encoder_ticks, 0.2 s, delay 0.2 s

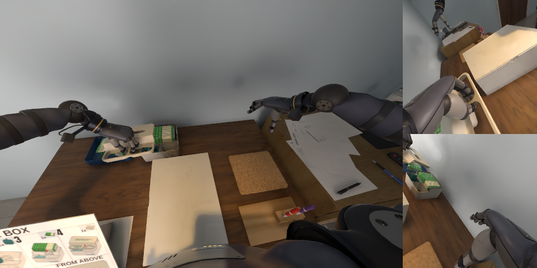R joints 57 90 -56 123 81 -44 12, 481 -330 303, 16 7 -98, 89 41 18, 96, tips 15 -12 123, 21 106 124, 4 106 125, -13 107 122, -28 104 102. L joints 98 53 -114 90 -46 62 111, 492 221 212, -13 1 -99, 3 100 0, 4, tips 16 -37 125, 23 -56 124, 7 -55 125, -9 -40 60, -21 -39 54. Torso joints 722. Base. Head -11 49. Camera 127 -15 680, 65 -12 -75, -19 -98 0
2702,3067,1406,3447,2974,1542,2187,96,15,-12,123,21,106,124,4,106,125,-13,107,122,-28,104,102,3163,2655,755,3075,1524,2754,3309,4,16,-37,125,23,-56,124,7,-55,125,-9,-40,60,-21,-39,54,722,0,0,2048,1926,2602

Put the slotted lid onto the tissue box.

2702,3067,1407,3447,2976,1542,2187,96,15,-12,123,21,106,124,4,106,125,-13,107,122,-28,104,102,3134,2503,783,2953,1526,2690,3307,0,17,-56,118,22,-48,121,6,-44,119,-10,-40,59,-21,-39,54,721,0,0,2048,1926,2602
